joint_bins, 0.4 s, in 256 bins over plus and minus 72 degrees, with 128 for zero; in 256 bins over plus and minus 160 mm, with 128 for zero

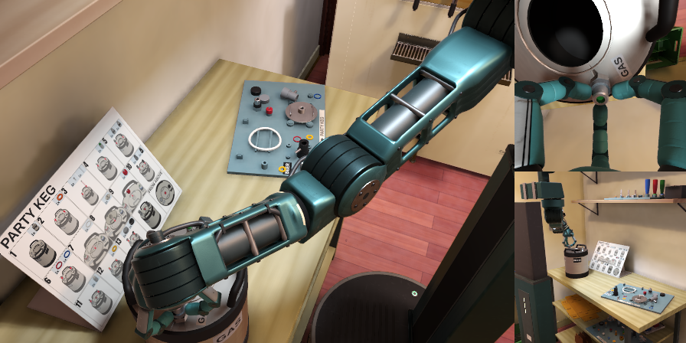R joints -49 64 39 -42 -107 -90, 505 387 1053, 0 -1 -100, -62 78 -1, 23, tips 0 -20 137, 21 12 136, -14 8 136. Torso joints 743. Base. Camera 321 665 1705, 13 -67 -73, -98 -20 0

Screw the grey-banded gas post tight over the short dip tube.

129 108 171 141 149 64 44 128 129 127 126 126 128 128 128 128 128 128 128 128
